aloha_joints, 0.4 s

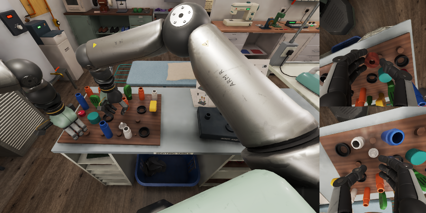R joints 114 -5 -122 72 -65 33 104, 583 37 1003, 0 -1 -100, 45 89 -1, 28, tips 0 -24 144, 23 22 146, 0 22 146, -23 22 146. L joints 113 37 -119 100 -72 15 13, 549 232 981, 1 0 -100, 74 68 1, 32, tips 0 24 145, 23 -21 146, 0 -25 147, -23 -21 146. Torso joints 750. Base. Camera 131 -24 1477, 64 -23 -73, -33 -94 0
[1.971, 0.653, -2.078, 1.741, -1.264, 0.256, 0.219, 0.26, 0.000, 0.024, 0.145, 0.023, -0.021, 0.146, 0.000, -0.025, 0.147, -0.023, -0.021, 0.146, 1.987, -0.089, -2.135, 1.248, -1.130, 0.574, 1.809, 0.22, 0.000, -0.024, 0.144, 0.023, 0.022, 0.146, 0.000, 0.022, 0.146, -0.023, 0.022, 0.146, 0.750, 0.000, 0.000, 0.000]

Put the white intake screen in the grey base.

[1.972, 0.653, -2.078, 1.742, -1.264, 0.256, 0.220, 0.13, 0.000, 0.019, 0.144, 0.023, -0.019, 0.146, 0.000, -0.019, 0.146, -0.023, -0.019, 0.146, 1.872, -0.103, -2.163, 1.217, -1.082, 0.482, 1.814, 0.22, 0.000, -0.024, 0.144, 0.023, 0.022, 0.146, 0.000, 0.022, 0.146, -0.023, 0.022, 0.146, 0.750, 0.000, 0.000, 0.000]
